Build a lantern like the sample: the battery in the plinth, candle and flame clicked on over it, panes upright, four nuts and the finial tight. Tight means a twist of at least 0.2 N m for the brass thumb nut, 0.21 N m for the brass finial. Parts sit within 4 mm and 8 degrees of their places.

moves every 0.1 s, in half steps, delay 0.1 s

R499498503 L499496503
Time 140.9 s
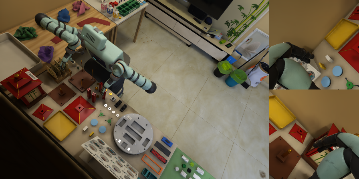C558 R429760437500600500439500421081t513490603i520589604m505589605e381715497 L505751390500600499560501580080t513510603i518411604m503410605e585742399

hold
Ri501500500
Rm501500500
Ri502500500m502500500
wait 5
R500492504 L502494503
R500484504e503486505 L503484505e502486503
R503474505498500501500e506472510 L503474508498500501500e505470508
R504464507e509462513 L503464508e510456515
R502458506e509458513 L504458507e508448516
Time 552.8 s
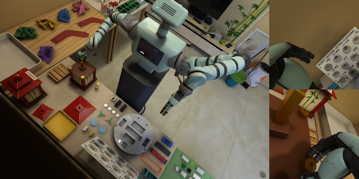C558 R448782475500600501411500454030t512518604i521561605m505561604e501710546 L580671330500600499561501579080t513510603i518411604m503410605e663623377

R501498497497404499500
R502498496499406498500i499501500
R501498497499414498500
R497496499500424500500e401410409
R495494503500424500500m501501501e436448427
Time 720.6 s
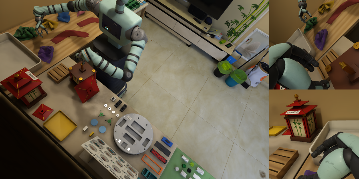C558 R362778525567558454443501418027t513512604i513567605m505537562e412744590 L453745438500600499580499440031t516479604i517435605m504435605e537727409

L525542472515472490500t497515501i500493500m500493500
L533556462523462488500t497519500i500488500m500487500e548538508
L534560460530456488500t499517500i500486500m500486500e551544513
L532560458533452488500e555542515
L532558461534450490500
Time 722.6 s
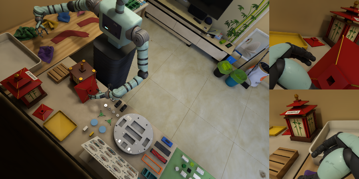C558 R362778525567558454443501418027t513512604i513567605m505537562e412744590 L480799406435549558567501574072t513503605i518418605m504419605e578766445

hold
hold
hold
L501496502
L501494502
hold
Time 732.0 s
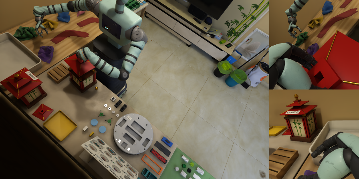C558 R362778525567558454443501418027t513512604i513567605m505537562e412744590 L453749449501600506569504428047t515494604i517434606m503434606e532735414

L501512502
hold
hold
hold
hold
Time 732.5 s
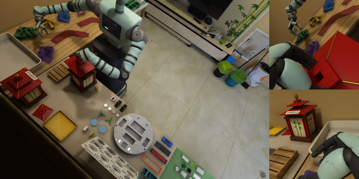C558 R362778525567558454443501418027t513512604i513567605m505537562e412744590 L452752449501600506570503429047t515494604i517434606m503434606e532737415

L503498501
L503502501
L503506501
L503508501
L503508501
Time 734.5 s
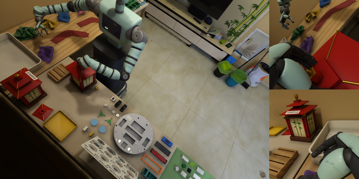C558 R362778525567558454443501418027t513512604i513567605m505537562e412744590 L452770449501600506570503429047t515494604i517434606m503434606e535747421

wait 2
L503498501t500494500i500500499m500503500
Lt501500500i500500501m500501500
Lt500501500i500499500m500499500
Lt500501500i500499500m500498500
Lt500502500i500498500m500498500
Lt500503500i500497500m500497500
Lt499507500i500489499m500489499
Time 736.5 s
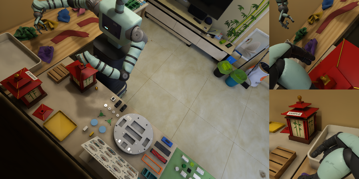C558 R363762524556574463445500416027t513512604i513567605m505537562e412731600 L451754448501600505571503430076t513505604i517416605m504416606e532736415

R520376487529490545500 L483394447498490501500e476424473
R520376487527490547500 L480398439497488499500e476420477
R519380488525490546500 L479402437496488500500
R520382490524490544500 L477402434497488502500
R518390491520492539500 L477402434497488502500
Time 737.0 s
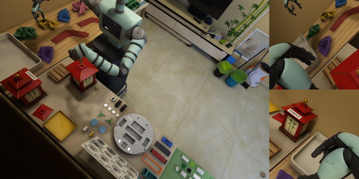C558 R367730521519598490453500412027t513512604i513567605m505537562e408705604 L446726432500600503578501438076t513505604i517416605m504416606e526714409

R516404492516494528500 L477404434496488500500
R513432494509496518500 L479412437496490500500
R506470498 L483424447497492502500
L489446464
R503496501500500500500
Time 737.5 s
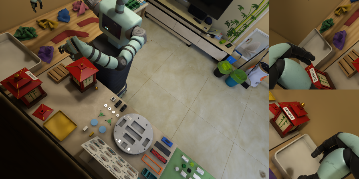C558 R368713520500600500456500410027t513512604i513567605m505537562e406696602 L439703415500600501583501445076t513505604i517416605m504416606e519695410

L502494499
R506496501 L504498500
hold
R503498501
B501500500
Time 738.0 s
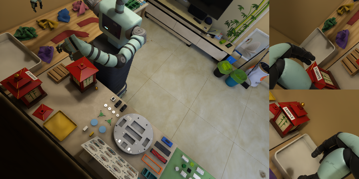C558 R369713520500600500456500410027t513512604i513567605m505537562e406696602 L439702414500600500583500445076t513505604i517416605m504416606e519694410

B509499500
B523498500
B535498500
B539498500
B534498501
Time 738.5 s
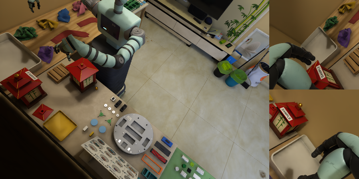C558 R362712513500600500456499410027t513512604i513567605m505537562e397696592 L432701407499600500583500445076t513505604i517416605m504416606e510694400

B522498501
hold
hold
hold
hold
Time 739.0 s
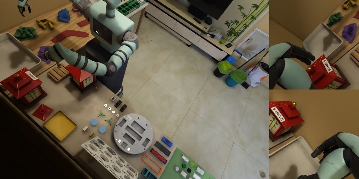C558 R356712506500600500456499410027t513512604i513567605m505537562e394698589 L427701401499600500584500445076t513505604i517416605m504416606e507694395

hold
hold
hold
hold
hold
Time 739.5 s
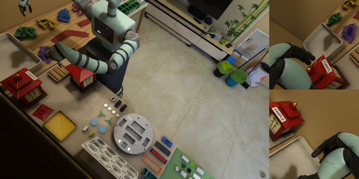C558 R355713504500600500456501410027t513512604i513567605m505537562e393696588 L425702399500600501584500445076t513505604i517416605m504416606e506694396

hold
R506498501 L506498501
R500506496e498504497 L500508496e496506500
R500514496e498516497 L498516494e499512498
R501520497e498530497 L501524497e500522496
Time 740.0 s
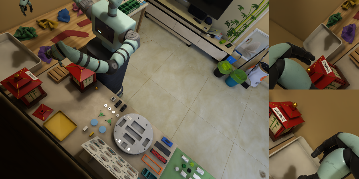C558 R356714505500600500456500410027t513512604i513567605m505537562e393698588 L426703400500600500584500445076t513505604i517416605m504416606e506696396

R503526501e498536497 L503528501500500500500e500528493
R504534502e497546495 L506536501e501538490
R506540501500500500500e496550493 L506538501e500544488
R504546500e497554495 L503546501e500548488
R502550499e497556495 L502552499e500550488
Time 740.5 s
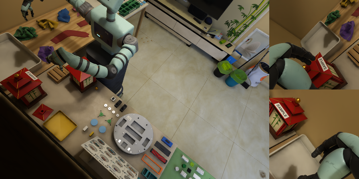C558 R356725505500600500456500410027t513512604i513567605m505537562e393712587 L426714400500600500584500445076t513505604i517416605m504416606e507707393

R502540499e497548495 L502542499e500544488
R503536501e497546495 L503536501e498542489
R504536502502500499500e497544495 L506534501502500499500e498540489
R503532501e496540493 L506532501e498536489
R504532500e496540493 L504534500e497538488
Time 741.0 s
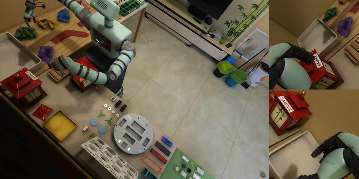C558 R355737505500600501456501410027t513512604i513567605m505537562e392725586 L426727400500600501584500445076t513505604i517416605m504416606e507719389

R504536500e497546495 L503538501e497542488
R503536501e497546495 L503536501e497542488
R503534501e497542495 L502534499e497538488
R503534501e497542495 L503536501e496540486
R503534501e496544493 L504534502e496542486
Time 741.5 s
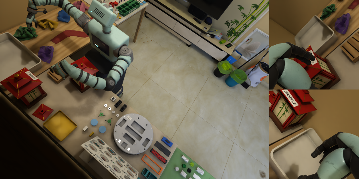C558 R355748505501600501456501410027t513512604i513567605m505537562e391738585 L426738399500600501584500445076t513505604i517416605m504416606e507730385

R503534501e496546493 L504534500e496540486
R504534500e496542493 L503534498e498538485
R504536500e496544493 L503538501e495542484
R503536501e496546493 L503538501e495544484
R503534501e496544493 L503536501e495542484
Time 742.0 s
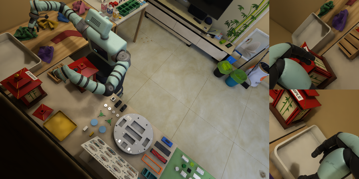C558 R355759505501600501456501410027t513512604i513567605m505537562e391751584 L426749399500600501584500445076t513505604i517416605m504416606e507742381

R503536501e496546493 L503536501e495542484
R503536501e496544493 L503534501e495540484
R503534501e496542493 L503534501e495540484
R503532501e496542493 L504532502e495540484
R503532501e496540493 L504532500e495540484
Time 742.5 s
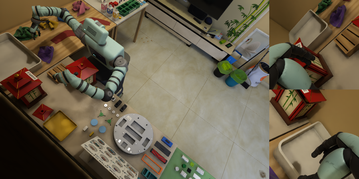C558 R355770505501600501456501410027t513512604i513567605m505537562e391764583 L425759399500600501584500445076t513505604i517416605m504416606e506753376

R503532501e497540492 L503532501e495538484
R503534501e498540494 L503534501e494538483
R503536501e497544492 L504536502e493542481
R504538502e497548492 L504538502e493546481
R504534502e500544493 L504534500e494542483
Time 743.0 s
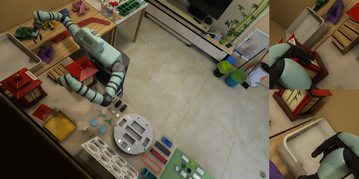C558 R355779505501600501456501410027t513512604i513567605m505537562e391774582 L426769400500600501584500445076t513505604i517416605m504416606e505761372

R504528502e501536494 L504528502e494536483
R504522502e499534491 L505520504e492532484
R504514502498500501500e501524494 L505514504e492524488
R504506502 L506504501498500501500
R502502496 L501502497
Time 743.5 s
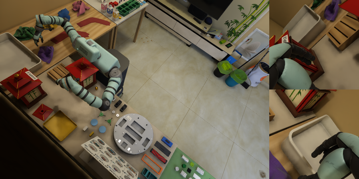C558 R356787506500600500456500410027t513512604i513567605m505537562e392784580 L426776401500600500584500445076t513505604i517416605m504416606e504770368

hold
hold
hold
hold
R502498499
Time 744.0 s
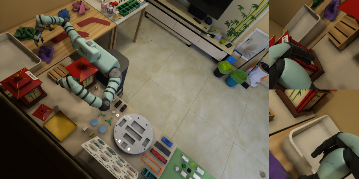C558 R356787505500600500456500410027t513512604i513567605m505537562e392784581 L426776400500600500584500445076t513505604i517416605m504416606e504770367

L497506495t500496500i500504500m500503500
L484518482t500494500i500505500m500509500
L468532468500498500500i500505500m500510500
L457546459500496500500t500495500i501505500m500504500
L448554452500494500500t500497500i501502500
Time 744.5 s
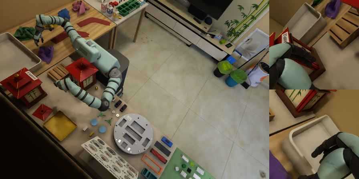C558 R356787506500600500456500410027t513512604i513567605m505537562e392784581 L421781396500600500584500446063t513499604i517422605m504425606e501774368

L438562444500492500500t500491500i500506500m500502499
L433566440499492503500t500497500i500503500m500502500
L432568439499492503500t500491500i500507500m500504500
L433566440498492501500t500502500i500499500m499500500
L438564444498494501500i500499500
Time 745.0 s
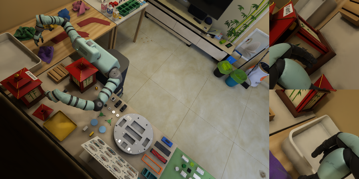C558 R356787506500600500456500410027t513512604i513567605m505537562e392784581 L403798380500600501587501451050t513491605i518429605m504427605e488783373

L444558450498494501500m500499500
L454546458498494501500i500499500
L464538466
L471530473497496502500
L478522481
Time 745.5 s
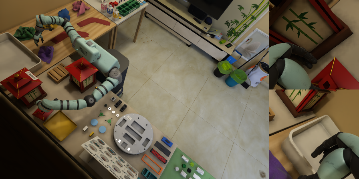C558 R356787506500600500456500410027t513512604i513567605m505537562e392784581 L390811369500600501589500455056t513495605i518427605m503426605e474784382

L492510491
L501504497
hold
hold
hold
B496500500
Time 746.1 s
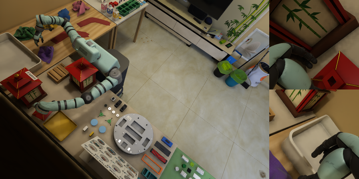C558 R356787506500600500456500410027t513512604i513567605m505537562e392784581 L387813367500600500590500456056t513495605i518426605m504426605e472783384

B493500500
hold
hold
hold
L503502501
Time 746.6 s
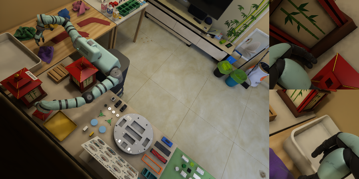C558 R357787507500600500456500410027t513512604i513567605m505537562e393784582 L388813368500600500590500456056t513495605i518426605m504426605e473783386

hold
hold
hold
hold
L501516497
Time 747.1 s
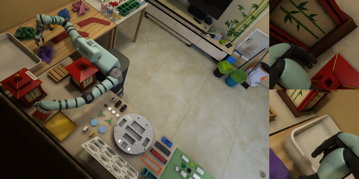C558 R357787507500600500456500410027t513512604i513567605m505537562e393784582 L388813368500600500590500456056t513495605i518426605m504426605e473783385

R503496501 L500532496500498500500
L501536497
L503532501
L506526501
L506520501
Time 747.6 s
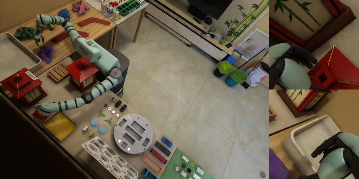C558 R357787507500600500456500410027t513512604i513567605m505537562e393784582 L387821367500600500590500457056t513495605i518426605m504426605e472786387

hold
L505500504
L507498503
hold
Lt501493500i500506500m500506500
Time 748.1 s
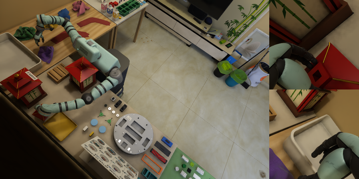C558 R357787507500600500456500410027t513512604i513567605m505537562e393784582 L387824367500600500590500457056t513495605i518426605m504426605e473788386

Lt502484500i500511500m500510500
Li500511500m500510500
Lt501491500i500510500m500509500
Lt501492499m500509500
Lt501488498i500507499
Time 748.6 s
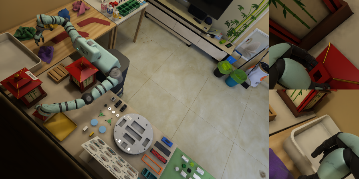C558 R357787507500600500456500410027t513512604i513567605m505537562e393784582 L387824367500600500590500457034t514484605i518439606m503436606e473788386

Lt502486498i500510499m499509500
Lt502484498
Lt501482497
Lt501481497
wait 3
L503496501
L503488501
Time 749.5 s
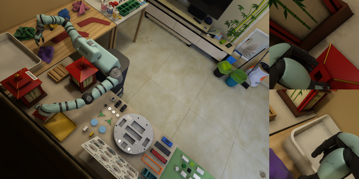C558 R357787507500600500456500410027t513512604i513567605m505537562e393784582 L387824367499600500590501456031t514483606i518439606m502438607e473788386

L504478502
L508470505t499496498
L512464507t498495497m500507499
L515458512500502500500t498495496m500507499
L524456523500504500500t499490496m500506499
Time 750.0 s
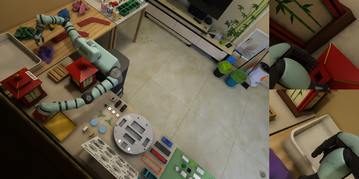C558 R357787507500600500456500410027t513512604i513567605m505537562e393784582 L388817368500600500590500457032t513486605i518442606m502441607e474785385

L536454534500506500500t500483495m500506499
L551454546502508499500t501482496m500507499
L563452557502510499500e556502462
L570456565502512499500e557496463
L572462568503512498500e553496471
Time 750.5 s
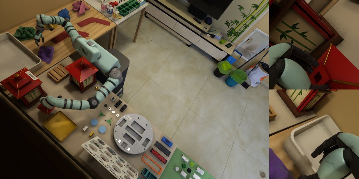C558 R357787507500600500456500410027t513512604i513567605m505537562e393784582 L400805379500600499587500450031t513485603i518441606m501441608e489786374

L571464566503512498500e545496478
L566466562502510496500
L558472553502508496500
L546478542502506499500
L527486523
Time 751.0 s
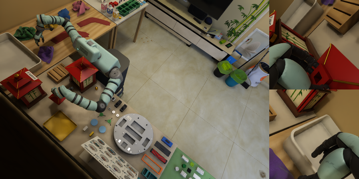C558 R357787507500600500456500410027t513512604i513567605m505537562e393784582 L417797396501600499582499443031t513485603i518441606m501441608e500784369

hold
hold
hold
hold
R504488502e501486502 L504486502e500490504
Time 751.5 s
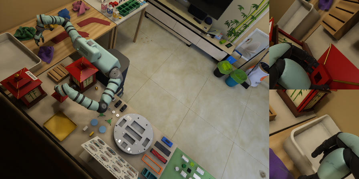C558 R357787507500600500456500410027t513512604i513567605m505537562e393784582 L419796398501600500582499443031t513485603i518441606m501441608e501783369

R505474504498500501500e504466507 L505472504e505470508
R508462505e506450510 L507460503498500501500e509454513
R508454505e504440510 L507454503e509448518
R504448502e501436509 L504446502e506442520
R503448501498500501500e499438506 L503446501e504444521
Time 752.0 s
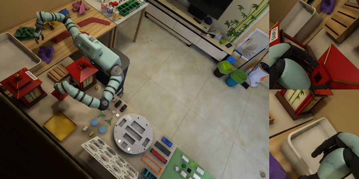C558 R358778508500600499456499410027t513512604i513567605m505537562e395771585 L420786398501600499582499442031t513485603i518441606m501441608e503770373

R502450499e499442506 L502452499e504448521
R502454499e499444506 L503456501498500501500e506452520
R503456501e498446504 L503458501e505454518
R503460501e498450504 L503460501e502458518
R503464501e498454504 L503464501e502462518
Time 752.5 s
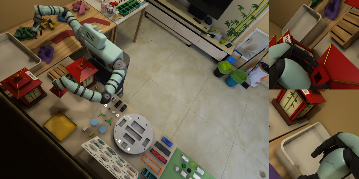C558 R357767508500600499456499410027t513512604i513567605m505537562e396758587 L420775398501600498582499442031t513485603i518441606m501441608e504758377

R503460501e498452504 L502462499e500460519
R503456501e497450502 L502458499e500456519
R503460501e497452502 L503462501e500460519
R502460499e497450502 L503462501e500460519
R503460498e496450500 L502460499e500458519
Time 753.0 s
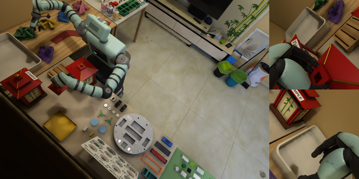C558 R357756507500600499456499410027t513512604i513567605m505537562e396743588 L420764398501600498582499442031t513485603i518441606m501441608e505743383

R504460500e496452500 L503462501501500502500e497460518
R502458499e496450500 L503462501e499460520
R502458499503500501500e497448499 L502460499500500500500e496458519
R502464499e496456498 L503466498e495464518
R502474499e498464501 L503476498e496472517
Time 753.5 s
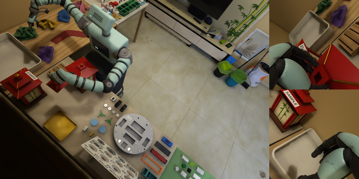C558 R357745507500600500456500410027t513512604i513567605m505537562e395730589 L419753398501600499582499442031t513485603i518441606m501441608e505732388

R502486499 L502488499500500500500e496486512
R502494499500500500500
hold
L502494499500500500500
hold
